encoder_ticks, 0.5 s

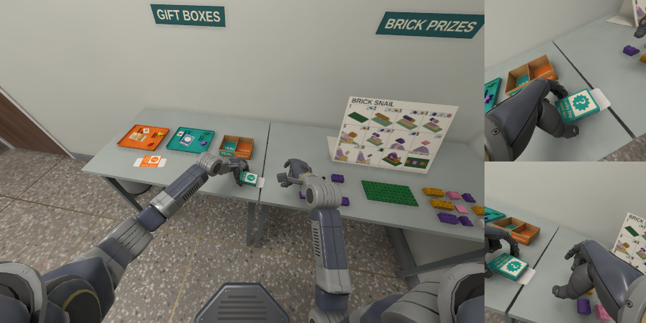R joints -24 3 24 113 3 -59 18, 518 -165 107, 34 26 -90, 93 -24 28, 43, tips 15 7 125, 15 87 126, 6 43 74, -10 40 66, -21 39 59. L joints 21 41 -63 72 39 -51 26, 576 -3 21, -8 -33 -94, -96 27 -1, 71, tips 15 -4 125, 23 -90 126, 6 -89 125, -10 -40 66, -21 -39 59. Torso joints 591. Base. Head 0 49. Camera 112 0 650, 66 0 -75, 0 -100 0
1773,2082,2321,3331,2083,1378,2255,43,15,7,125,15,87,126,6,43,74,-10,40,66,-21,39,59,2291,2516,1333,2864,2488,1471,2347,71,15,-4,125,23,-90,126,6,-89,125,-10,-40,66,-21,-39,59,591,0,0,2048,2049,2601

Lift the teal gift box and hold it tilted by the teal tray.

1773,2082,2321,3329,2083,1380,2255,43,15,7,124,15,87,126,6,44,73,-10,40,66,-21,39,59,2289,2512,1333,2856,2484,1480,2346,39,15,-14,125,23,-79,125,6,-80,125,-10,-40,66,-20,-39,60,591,0,0,2048,2050,2602
